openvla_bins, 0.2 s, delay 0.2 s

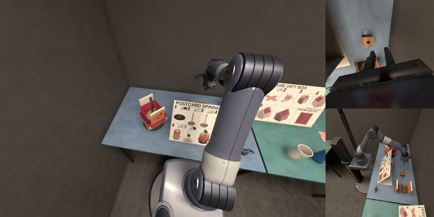R 303 -151 793, 11 31 94, -15 -93 32, 28. Base. Head 10 53. Camera 772, 0 -60 -80

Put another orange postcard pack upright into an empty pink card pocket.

167 127 132 118 145 134 64 128 128 128 128 128
